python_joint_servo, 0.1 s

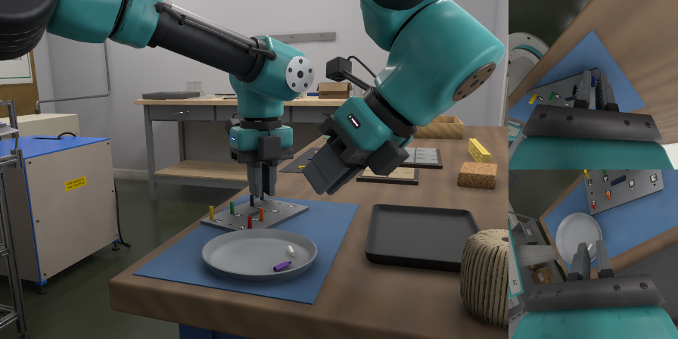R joints -7 51 70 26 66 95, 709 -92 95, -13 67 -73, 97 -6 -23, 14. L joints -14 70 46 -21 70 79, 827 93 28, 0 0 -100, 84 -54 0, 12. Camera 249 -349 224, 77 60 -22, 62 -79 -2
right.servo_j([-0.114, 0.896, 1.230, 0.447, 1.152, 1.651])
right.gripper.move(0.014)
left.servo_j([-0.241, 1.227, 0.799, -0.362, 1.229, 1.387])
left.gripper.move(0.012)

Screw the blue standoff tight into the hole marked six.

right.gripper.move(0.013)
left.servo_j([-0.241, 1.224, 0.807, -0.365, 1.221, 1.773])
